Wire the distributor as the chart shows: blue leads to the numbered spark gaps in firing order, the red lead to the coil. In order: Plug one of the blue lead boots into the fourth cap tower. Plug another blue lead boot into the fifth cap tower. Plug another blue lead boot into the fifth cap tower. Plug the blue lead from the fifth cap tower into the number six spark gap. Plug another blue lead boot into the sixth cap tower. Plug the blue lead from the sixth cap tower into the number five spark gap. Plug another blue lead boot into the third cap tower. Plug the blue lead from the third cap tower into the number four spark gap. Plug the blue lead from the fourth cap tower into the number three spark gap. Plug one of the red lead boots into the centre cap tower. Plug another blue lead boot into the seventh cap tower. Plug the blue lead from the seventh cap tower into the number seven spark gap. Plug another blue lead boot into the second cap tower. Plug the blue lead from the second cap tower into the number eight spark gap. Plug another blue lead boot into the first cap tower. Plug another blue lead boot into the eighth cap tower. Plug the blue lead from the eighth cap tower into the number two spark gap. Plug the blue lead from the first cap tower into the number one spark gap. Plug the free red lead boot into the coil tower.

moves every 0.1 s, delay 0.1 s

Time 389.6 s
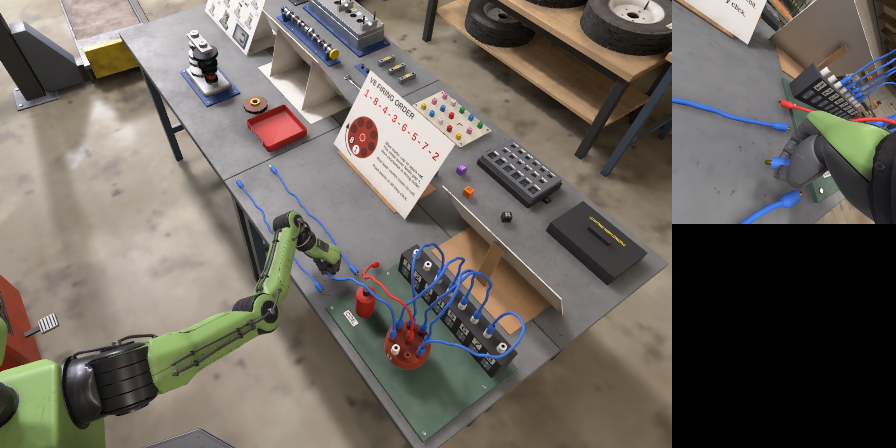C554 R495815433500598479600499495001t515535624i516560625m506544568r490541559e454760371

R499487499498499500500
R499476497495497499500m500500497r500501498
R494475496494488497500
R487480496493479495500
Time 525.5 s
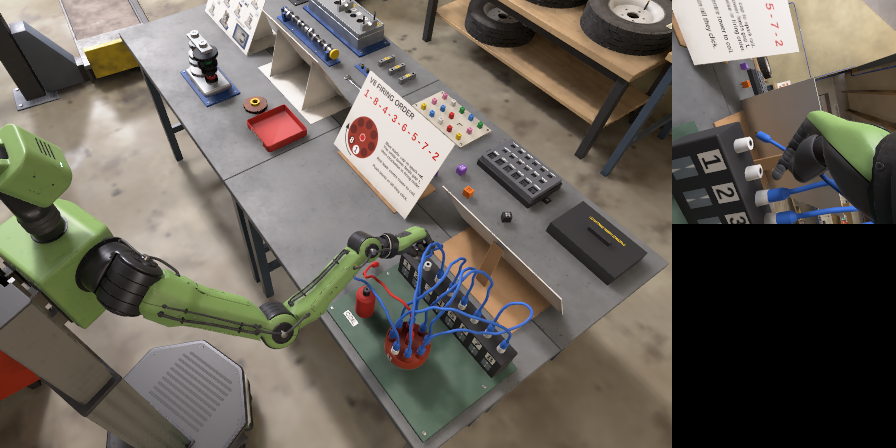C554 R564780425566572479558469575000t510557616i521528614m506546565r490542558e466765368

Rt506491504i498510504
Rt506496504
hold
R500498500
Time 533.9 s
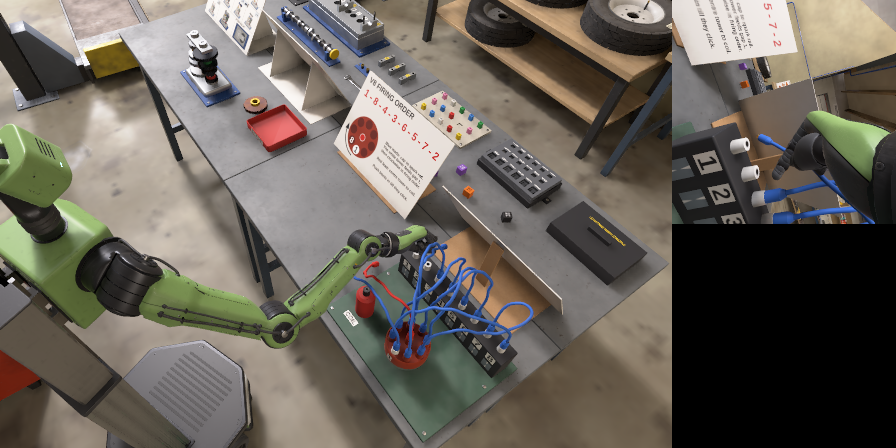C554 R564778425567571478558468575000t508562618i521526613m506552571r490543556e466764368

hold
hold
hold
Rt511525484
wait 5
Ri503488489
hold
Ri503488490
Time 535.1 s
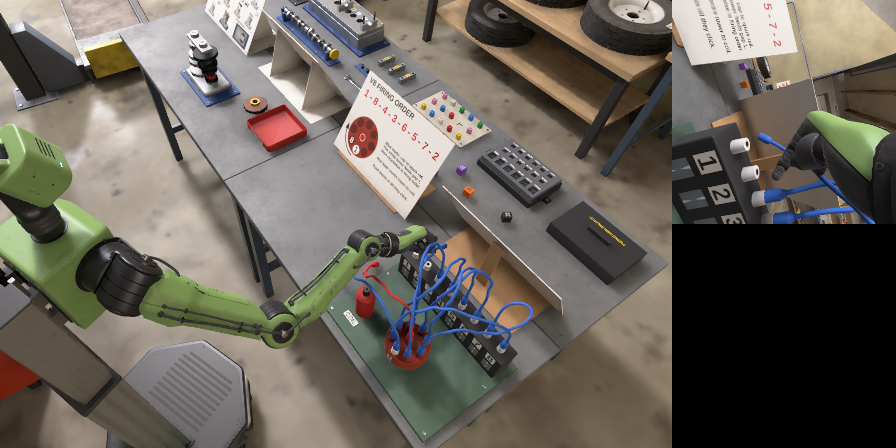C554 R564778425567571478558468575000t508562618i521527614m506552571r490543556e466764368

Ri503489491
hold
Ri504486487
hold
Ri503487488
Ri502489491
hold
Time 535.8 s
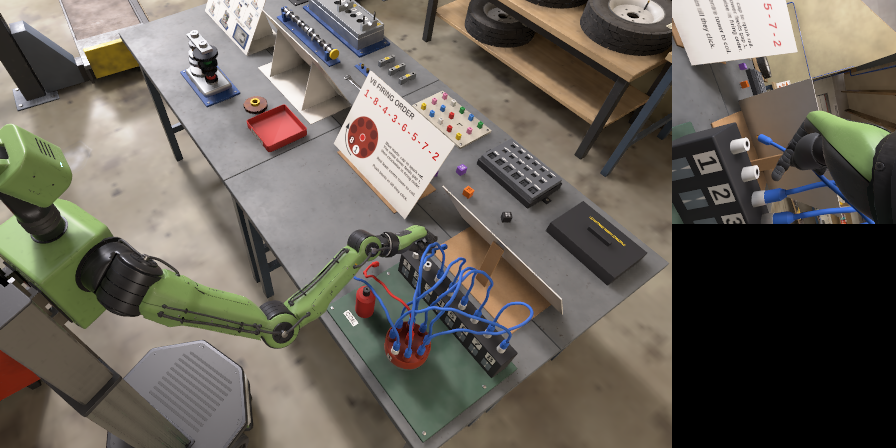C554 R564778425567571478558468575000t508561618i522525612m506552571r490543556e466764368

hold
Ri503486488
Ri504486487
hold
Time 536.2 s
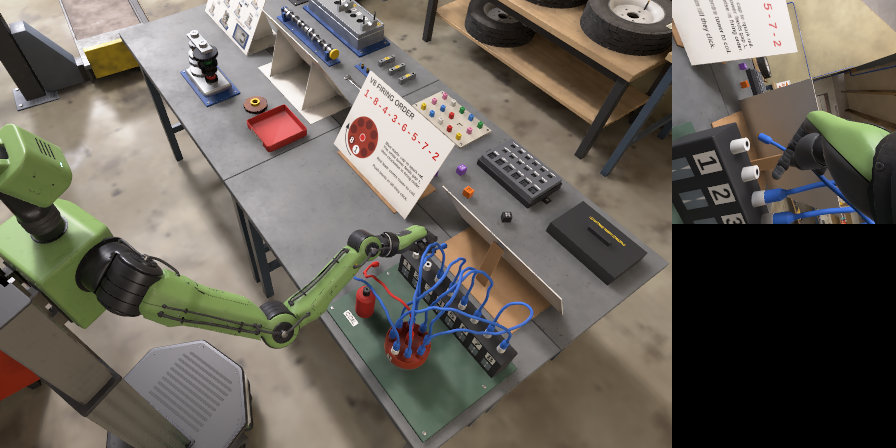C554 R564778425567571478558468575000t508562618i521527614m506552571r490543556e466764368

R499499500i503487489
R498496500503499498500i502489491
R496493501506497495500
R493490501509496494500i503486488
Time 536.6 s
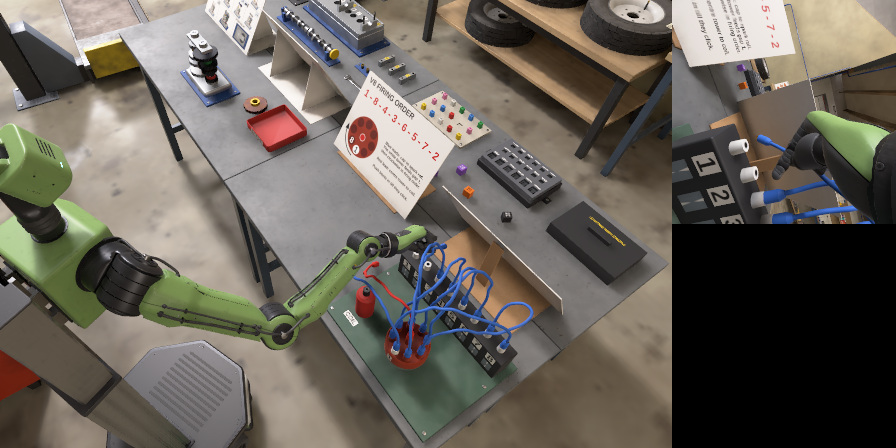C554 R564777425568571481557465575000t508562618i521527614m506553571r490543556e466765367

R490488501511495494500
R488488502512494494500
R486490502512494496500
R485492502510494497500
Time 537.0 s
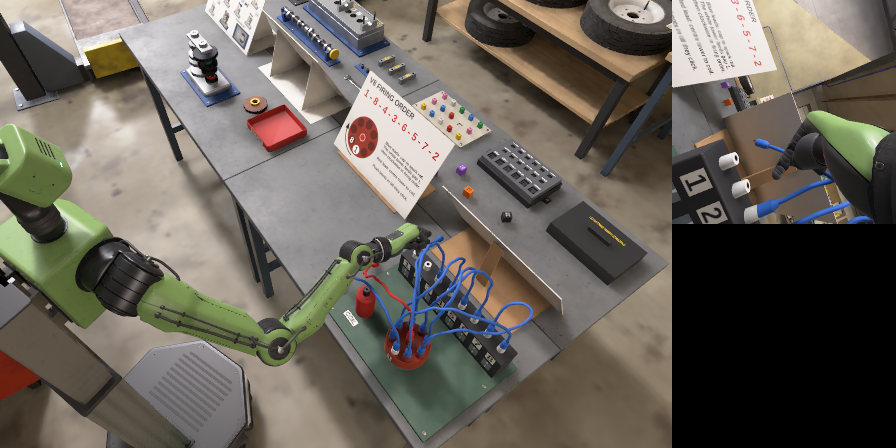C554 R559772426575566499547448571000t508562618i521527614m506553571r490543556e464766355

R484494502508494498500
R484496502505494498500
R485498502502495499500
R487500502500496499500
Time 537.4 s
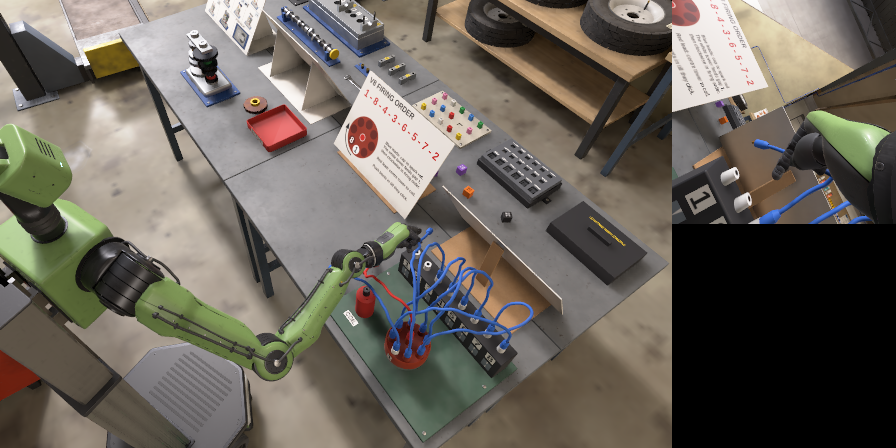C554 R554770428576564510540441570000t508562618i521526613m506553571r490543556e463765348

R490501501
R494500501
R497500500500499500500
hold
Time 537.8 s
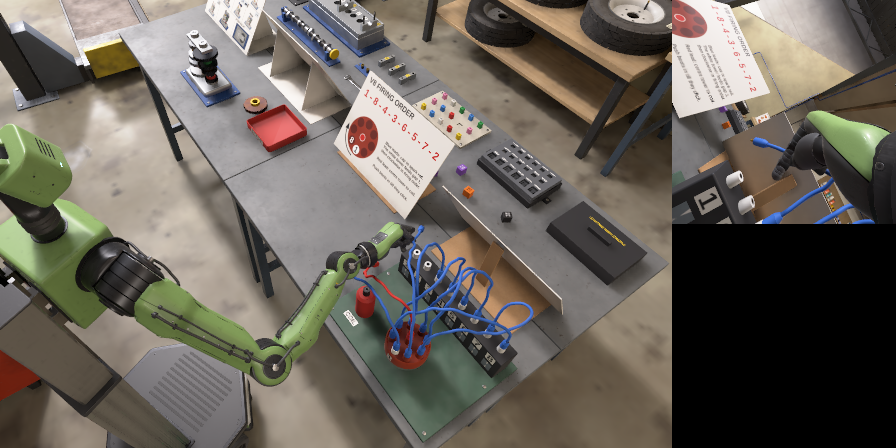C554 R550770428576564512538441572000t508562617i521526613m506553571r490543556e463765345

hold
hold
hold
Ri503488489
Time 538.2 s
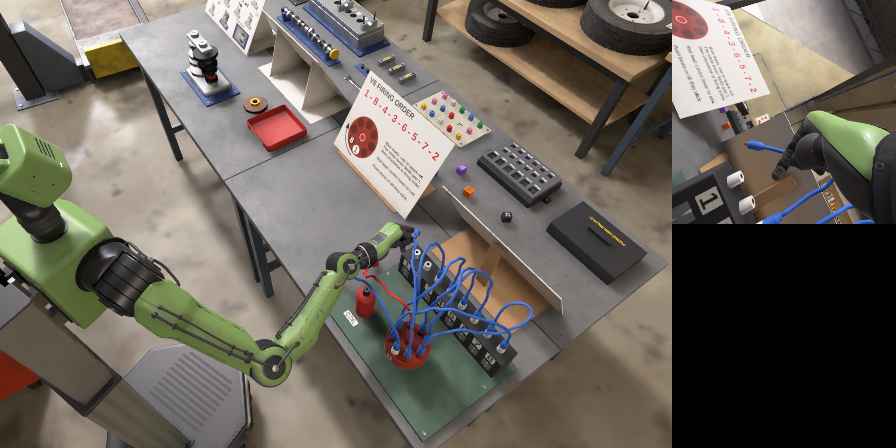C554 R550770428576563513537441572000t508562617i521526613m506553571r490543556e463765345

hold
hold
R500500500i502490491
hold
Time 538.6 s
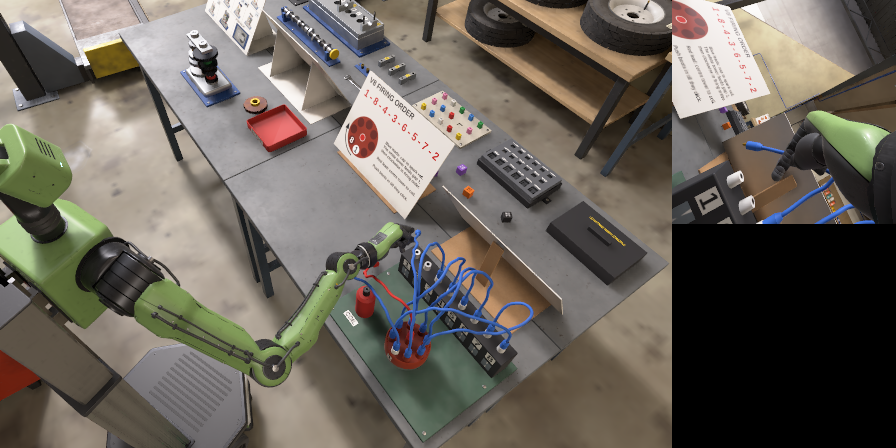C554 R550770428576563512537441572000t509562617i522524611m506553571r490543556e463765345

hold
hold
hold
hold
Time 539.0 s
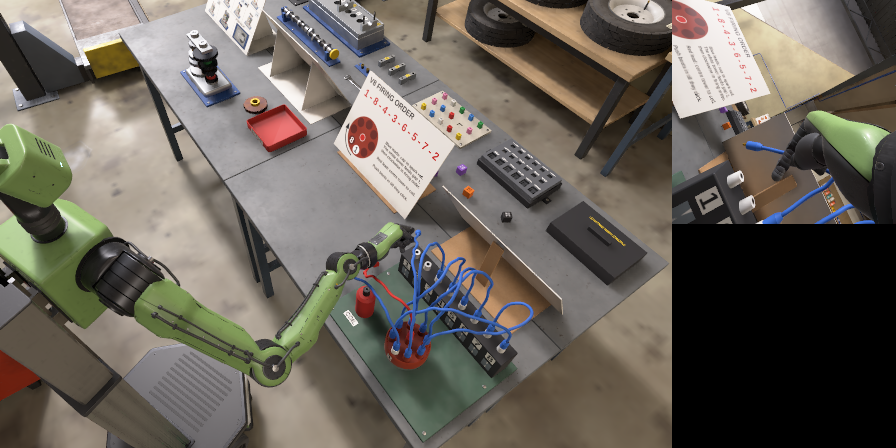C554 R550770428576563512537441572000t509562617i522524611m506553571r490543556e463765345

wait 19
R496500500500501501500
R492500501501501503500
R488502501503501504500
R486503501504501506500
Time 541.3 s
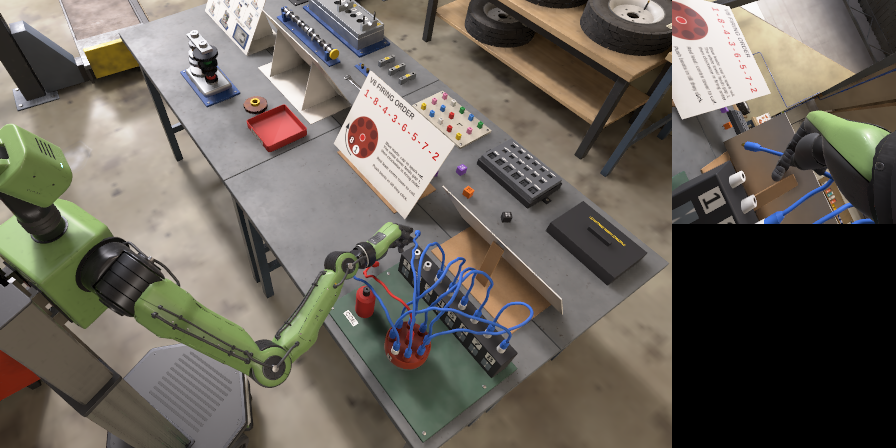C554 R549770428575565512539441571000t509562617i522524611m506553571r490543556e462765344

R485506500504502506500
R485507500505502507500
R486509500505502507500i502490492
R488511500506502507500t506481507i496527515m500494500r500499504
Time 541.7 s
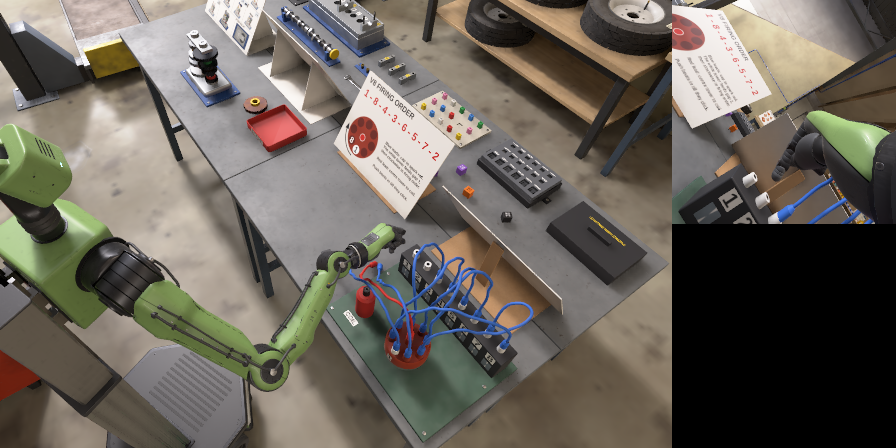C554 R543773428570570515546441566000t509562617i522524611m506553571r490543556e461765342

R490513500506502507500t505480507m500493501r500498506
R493515500505502507500t505482505m500494502r500498507
R496515500505503506500i499517507m500496502r500499506
R498514500504503506500t505496500i501507503m501498499r500500502
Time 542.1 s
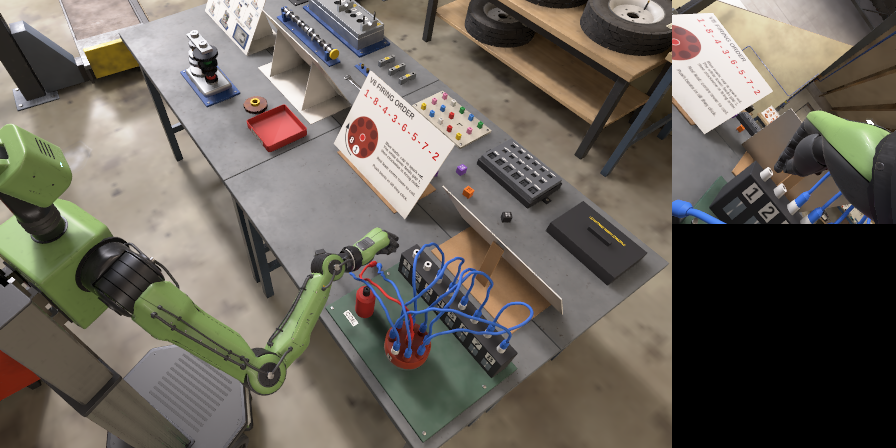C554 R538778428563576519553441560000t508550621i519541622m506546572r490541561e459767341

R499512500503502505500r500500499
R500509500503501503500t504497501m500500497r500500497
R500505500m500500497
Ri501506503
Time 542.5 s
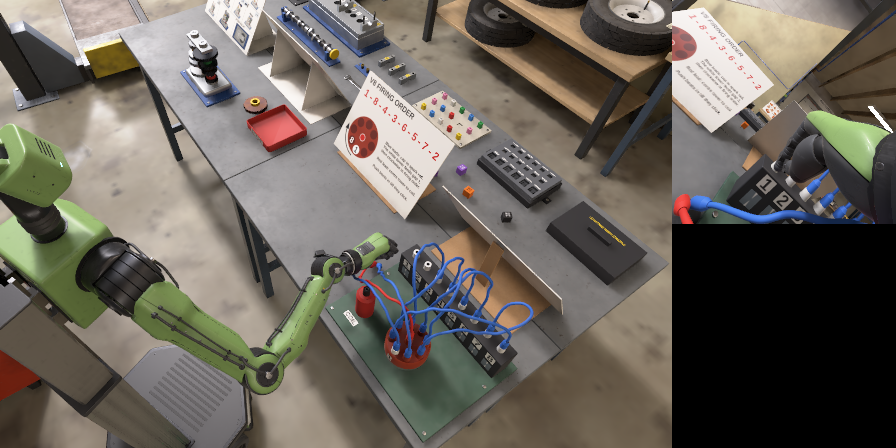C554 R538783429558579521559442555000t509550620i520541622m506544571r490541562e458768341

hold
Rt503495502i501507503m500499500
Rm500499501r500500501
hold
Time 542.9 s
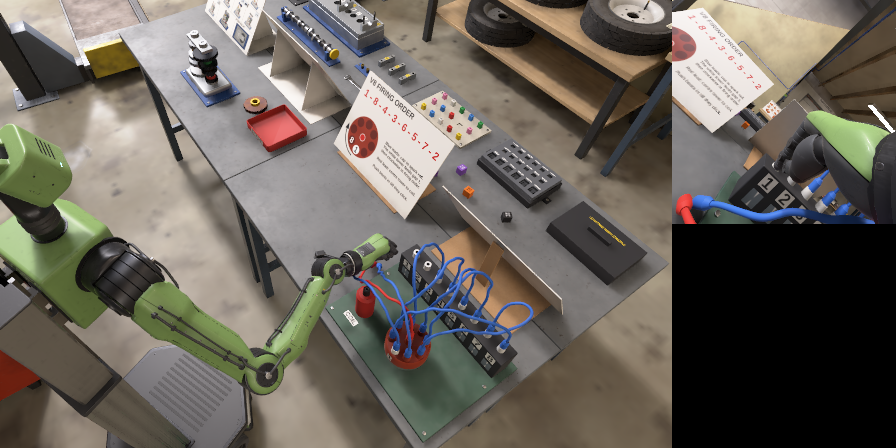C554 R538783429558579521559442555000t509548620i520544623m506544569r490541561e458769341

Rt502497501m500500501
Rt502498500i501503501
Rm500500499r500500499
Rt502498501
hold
Rm500500499
hold
R497496500501504503500r500501499
